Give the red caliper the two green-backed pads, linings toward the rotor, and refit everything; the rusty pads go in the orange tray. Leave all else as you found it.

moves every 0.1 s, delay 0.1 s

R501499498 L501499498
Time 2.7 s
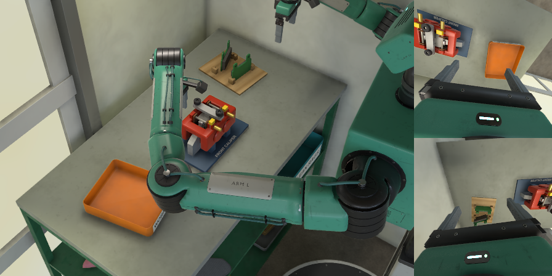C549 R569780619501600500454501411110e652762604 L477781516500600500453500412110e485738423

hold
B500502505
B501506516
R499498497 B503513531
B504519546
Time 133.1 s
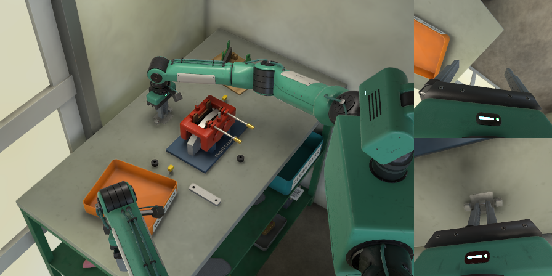C549 R462852590501600501443501418023e552788570 L451807424500600500495500400110e497765344

hold
R502497499500500500500
hold
hold
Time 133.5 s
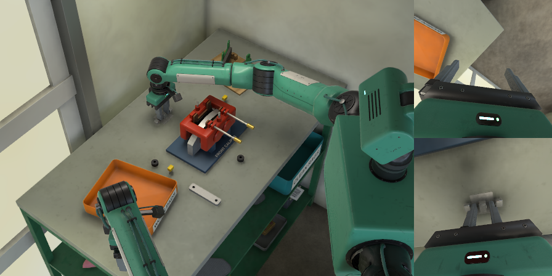C549 R462852590501600501443501418028e552788570 L451807424500600500495500400110e497764344

hold
R501490499
R501479498
R503464497e501487506
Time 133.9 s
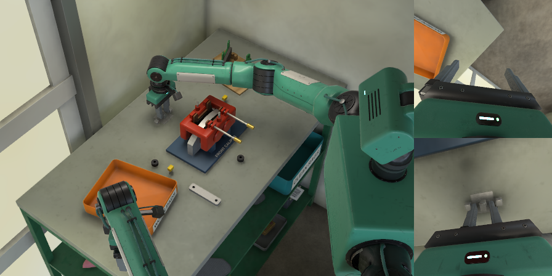C549 R461850590501600501443501418028e552788570 L450807424500600500495500400110e497765344

R507455495e505482510
R513451492
R519452488
R521453486
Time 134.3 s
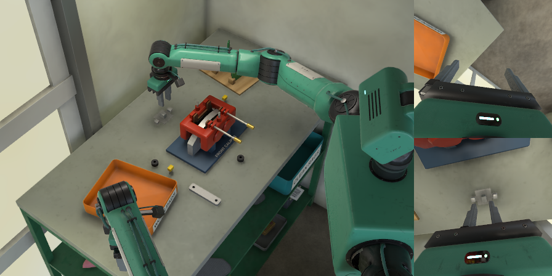C549 R466829586501600501443501418028e559780577 L451807424500600500495500400110e497764344

R522454486499500500540
R524459484499500500540
R528466481500500499540
R534477477500500499540
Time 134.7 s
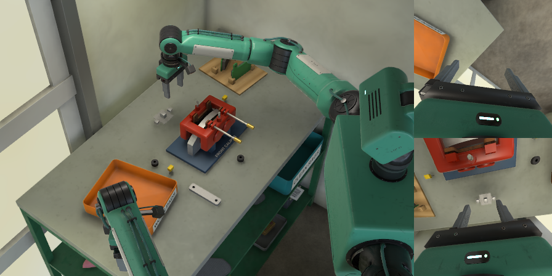C549 R477811580501600501443502418073e568774582 L451807424500600500495500400110e497764344

R539488474499500500537
R542495473
R544498472
R542500472
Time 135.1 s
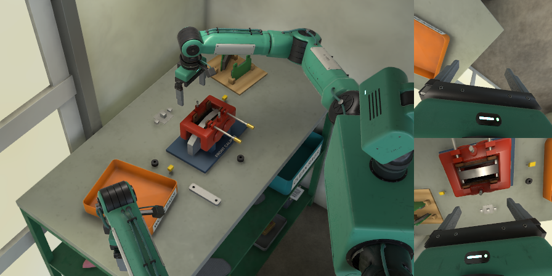C549 R492808570500600501443501418110e579770586 L451807424500600500495500400110e497764344

R538501474
R529501480
R519500487
R509500493
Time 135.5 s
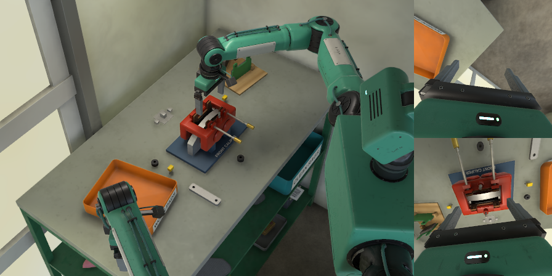C549 R506809560501600501443501418110e593760590 L451807424500600500495500400110e497764344

hold
R501499499
hold
hold
hold
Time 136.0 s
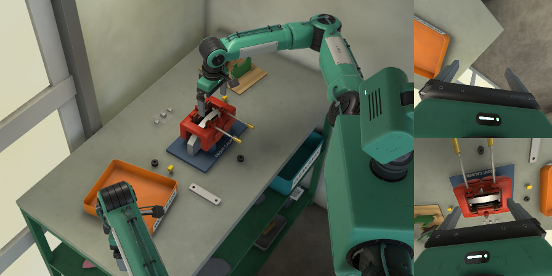C549 R507809560501600501443501418110e594759590 L451807424500600500495500400110e497764344

hold
R501503499
R501508499
R501515499
R501520499
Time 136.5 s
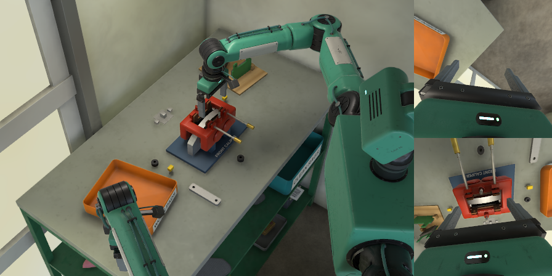C549 R507812560501600501443501418110e594759590 L451807424500600500495500400110e497764344

R502523499
R502522499
R501516499
R501509499
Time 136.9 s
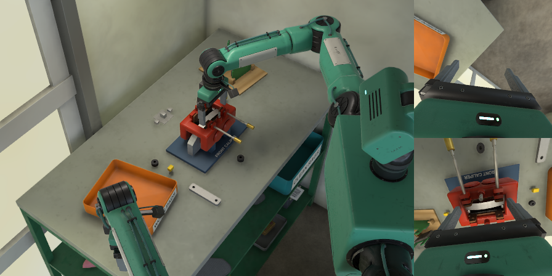C549 R507822560501600500443501418110e594761590 L451807424500600500495500400110e497764344

R501504499
hold
hold
R501498499500500500460
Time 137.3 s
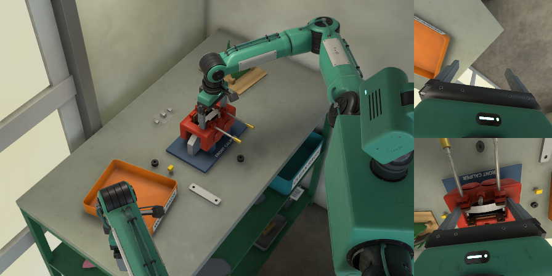C549 R507824560501600500443501418110e594761590 L451807424500600500495500400110e497764344

R501498499500500500460
R501498499500500500460
R501499499500500500490
R501499499500500500490
R501499499500500500490
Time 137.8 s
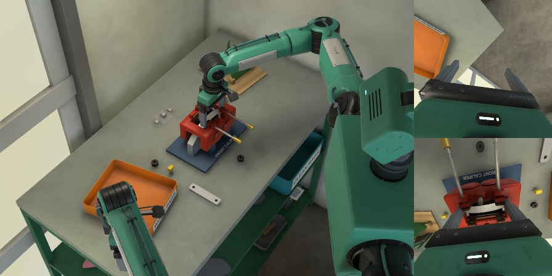C549 R507823559501600500443501418095e594761590 L451807424500600500495500400110e497764344

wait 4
R501496499
R501494499
R501491499
R501490499
